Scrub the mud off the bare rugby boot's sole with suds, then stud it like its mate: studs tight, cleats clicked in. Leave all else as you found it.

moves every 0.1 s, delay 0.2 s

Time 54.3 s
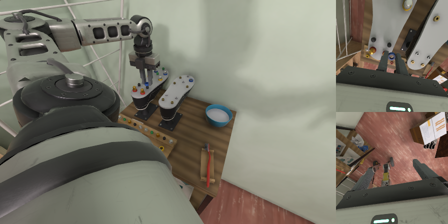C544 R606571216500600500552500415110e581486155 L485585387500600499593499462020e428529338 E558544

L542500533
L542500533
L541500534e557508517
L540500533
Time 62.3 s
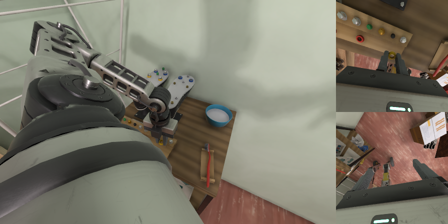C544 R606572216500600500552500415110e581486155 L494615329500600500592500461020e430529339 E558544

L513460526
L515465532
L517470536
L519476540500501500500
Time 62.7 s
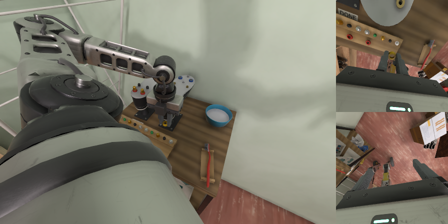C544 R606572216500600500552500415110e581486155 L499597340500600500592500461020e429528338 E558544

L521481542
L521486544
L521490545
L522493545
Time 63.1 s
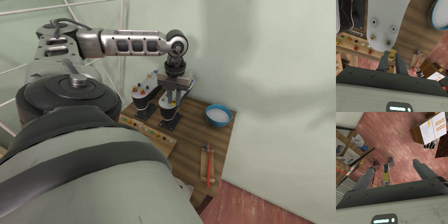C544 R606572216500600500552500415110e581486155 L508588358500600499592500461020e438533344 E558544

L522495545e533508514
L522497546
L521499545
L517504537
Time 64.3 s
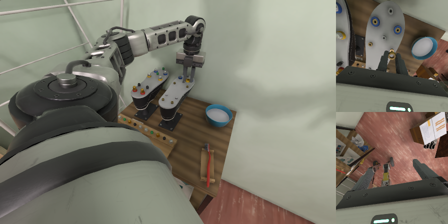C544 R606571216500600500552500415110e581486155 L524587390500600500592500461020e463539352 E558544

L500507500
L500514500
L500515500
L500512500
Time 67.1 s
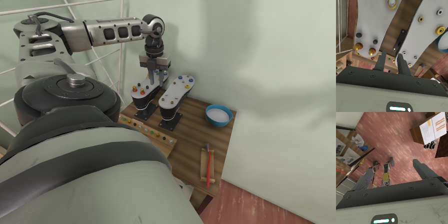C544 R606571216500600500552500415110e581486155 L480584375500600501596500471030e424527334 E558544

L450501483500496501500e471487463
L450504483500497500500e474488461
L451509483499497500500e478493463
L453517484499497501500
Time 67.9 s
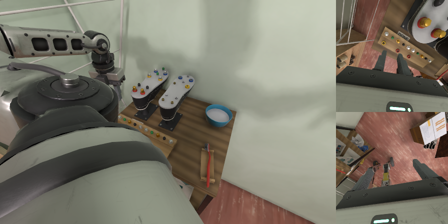C544 R606572216500600500552500415110e581486155 L442596363501600500598499481030e404520305 E558544

L486549496500497501500e501511507
L493545497500497500500e503511511
L497537499500497500500e504509512
L499521500e502507507
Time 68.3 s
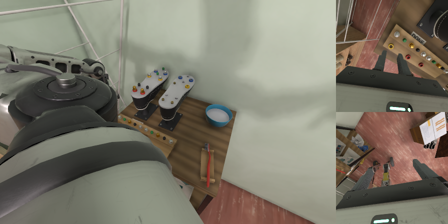C544 R606571216500600500552500415110e581486155 L435617361500600500599500485030e404525307 E558544

Le500502501
hold
hold
hold
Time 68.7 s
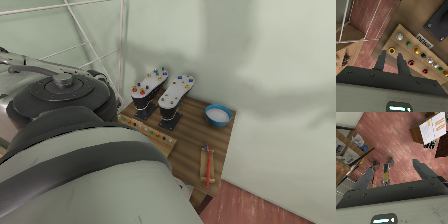C544 R606572215500600500552500415110e581487155 L435623361500600500599500487030e405527309 E558544

hold
hold
L500511500
L500521500
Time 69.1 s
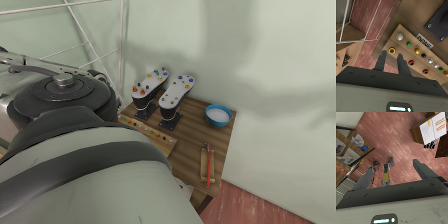C544 R606571216500600500552500415110e581486155 L435623361500600500599500487030e405526309 E558544

L500520501
L500513500
L500506500
L500502500
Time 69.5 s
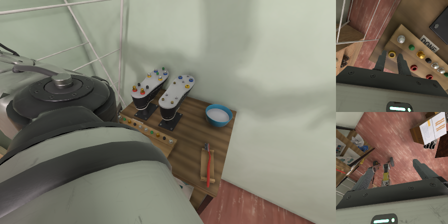C544 R606571216500600500552500415110e581486155 L435630361500600500599500487030e407528313 E558544

hold
hold
L500500500500500500470
hold
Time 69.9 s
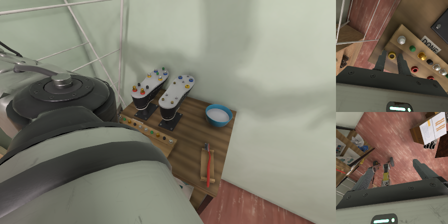C544 R606571216500600500552500415110e581486155 L435631361500600500599500487030e407529314 E558544

hold
hold
hold
hold
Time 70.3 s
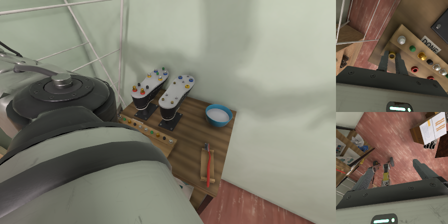C544 R606571216500600500552500415110e581486155 L435631361500600500599500487020e407529314 E558544

L500494500
L500487500
L501474500e494493487
L502463501e492491482
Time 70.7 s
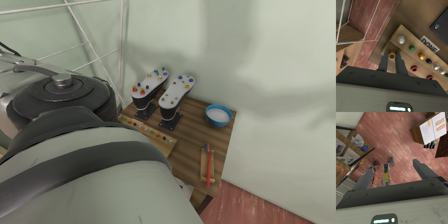C544 R606571216500600500552500415110e581486155 L435628361500600500599500487020e406527313 E558544

L505455502e494488484
L509452504e497487489
L513453507e500490496
L518454509e502493502
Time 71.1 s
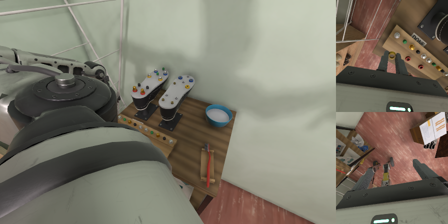C544 R606572216500600500552500415110e581486155 L438607362500600500599500487020e404523306 E558544

L524458512
L530463515
L535469518
L539474520
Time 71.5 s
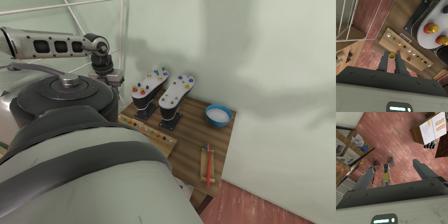C544 R606571216500600500552500415110e581486155 L447590367500600500599500487020e406520310 E558544

L541480522e520509535
L543485523
L544490523
L545495523
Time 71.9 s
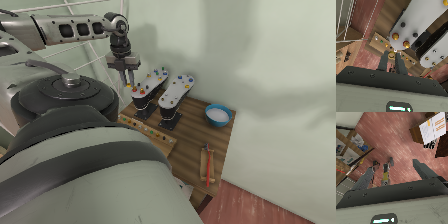C544 R606571216500600500552500415110e581486155 L468580377500600499599500487020e415523325 E558544

L545498523
L545500523
L545500524
L545500524
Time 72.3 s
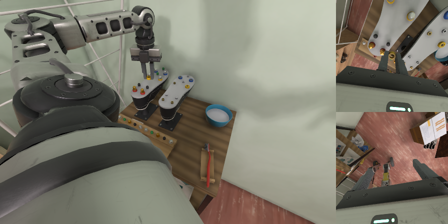C544 R606571216500600500552500415110e581486155 L488580387500600499599500487020e430529340 E558544

L545502523
L542506521
L530515515
L516523509
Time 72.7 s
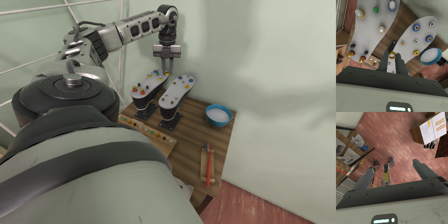C544 R606572216500600500552500415110e581486155 L505581395500600499599500487020e451536349 E558544

L505517504
L501506502
hold
hold
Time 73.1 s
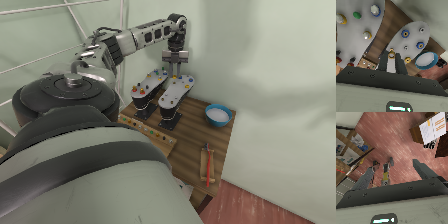C544 R606571216500600500552500415110e581486155 L509587398500600500599500487020e456539350 E558544

hold
hold
hold
L500507499
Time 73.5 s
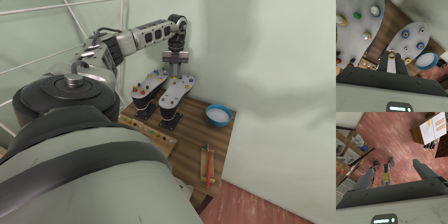C544 R606571216500600500552500415110e581486155 L509587398500600500599500487020e456539350 E558544

L499513499
L499514500
L500512500
L500510500
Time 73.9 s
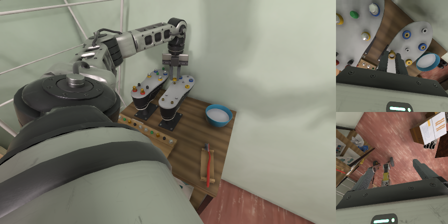C544 R606571216500600500552500415110e581486155 L509592398500600500599500487020e455540350 E558544

L500508500
L500505500
L501503500
hold
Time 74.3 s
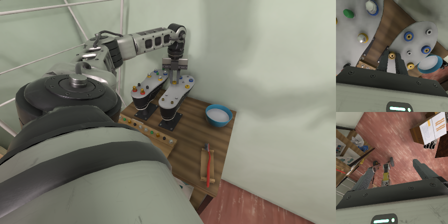C544 R606571216500600500552500415110e581486155 L509595398500600500599500487020e455540350 E558544

hold
L500500500
hold
L500500500500500500510
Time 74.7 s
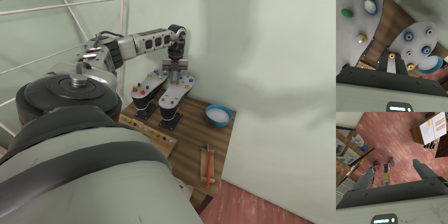C544 R606571216500600500552500415110e581486155 L509595398500600500599500487020e455541350 E558544

hold
hold
hold
L500499500
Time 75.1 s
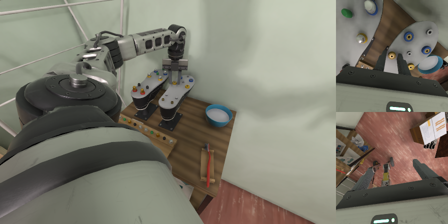C544 R606571216500600500552500415110e581486155 L509595398500600500599500487030e455541350 E558544

L500494500
L499487499
L496479494
L492474488
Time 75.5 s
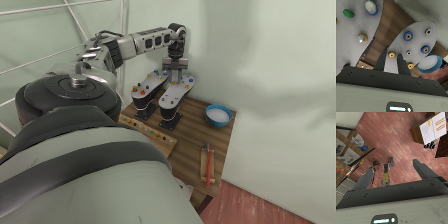C544 R606571216500600500552500415110e581486155 L509593398500600500599500487030e455540350 E558544

L484480475
L476491464
L472499458
L472503457
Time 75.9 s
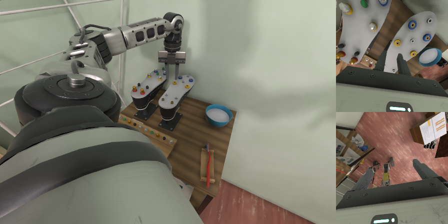C544 R606572216500600500552500415110e581486155 L502584388500600500599500487030e443535347 E558544

L473506457e461483476
L473508457e465486474
L473512458e468483472
L473516459e471483471
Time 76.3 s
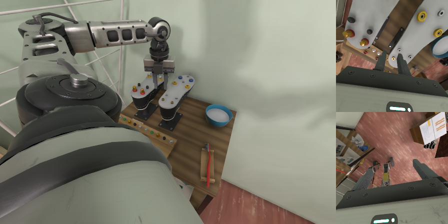C544 R606571216500600500552500415110e581486155 L489587367500600500599500487030e426527336 E558544

L475520460
L477524463
L478531467
L481536472
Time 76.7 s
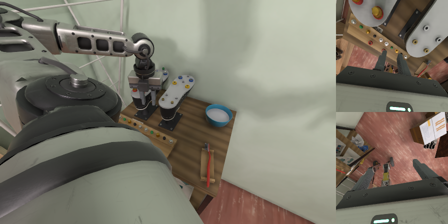C544 R606571216500600500552500415110e581486155 L479595352500600500599500487030e415520324 E558544

L486541478
L490544484e505506508
L494542490
L497534496
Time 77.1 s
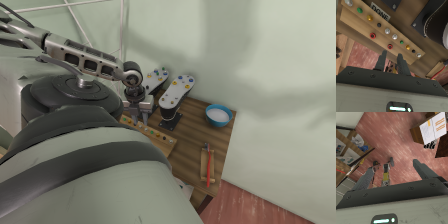C544 R606571216500600500552500415110e581486155 L472615341500600500599500487030e414519323 E558544

L499519499
L500506500
hold
hold
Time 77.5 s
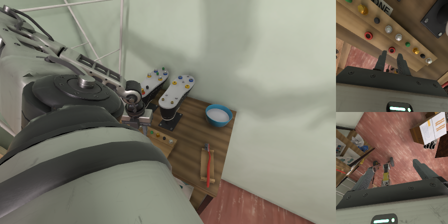C544 R606571216500600500552500415110e581486155 L471623340500600500599500487030e417521327 E558544

hold
hold
hold
L500511500
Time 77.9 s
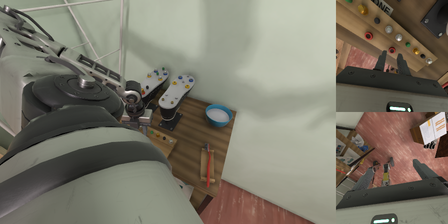C544 R606571216500600500552500415110e581486155 L471623340500600500599500487030e417521327 E558544

L500521500
L500520500
L500513500
L500506499
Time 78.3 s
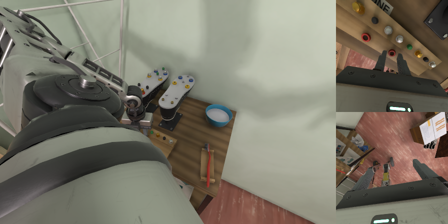C544 R606571216500600500552500415110e581486155 L471629341500600500599500487030e420524331 E558544

L500502500
hold
hold
L500500500500500500470
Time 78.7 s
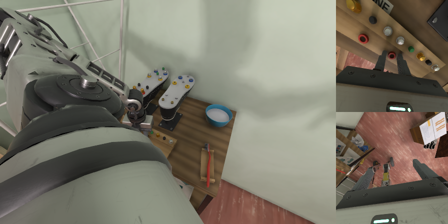C544 R606571216500600500552500415110e581486155 L471631341500600500599500487030e421524332 E558544

hold
hold
hold
hold
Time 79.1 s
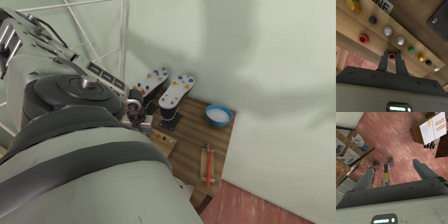C544 R606571216500600500552500415110e581486155 L471631341500600500599500487020e421524332 E558544

hold
L500494500
L500488500
L500477500
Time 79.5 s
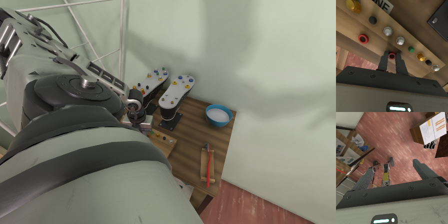C544 R606571216500600500552500415110e581486155 L471630341500600500599500487020e421524331 E558544

L501466500e485490481
L504458502
L507454504500501500500
L510454507
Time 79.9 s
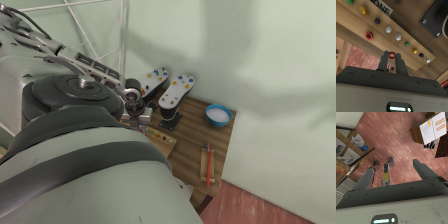C544 R606571215500600500552500415110e581486155 L472613341500600500599500487020e415519324 E558544

L515456509
L521460512
L527464516e510513517
L533471520e519518527
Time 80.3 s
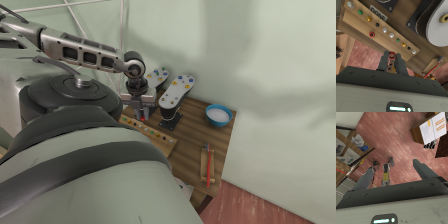C544 R606571216500600500552500415110e581486155 L478596345500600500599500486020e414518322 E558544

L537478523
L539486524
L540493524
L534501520
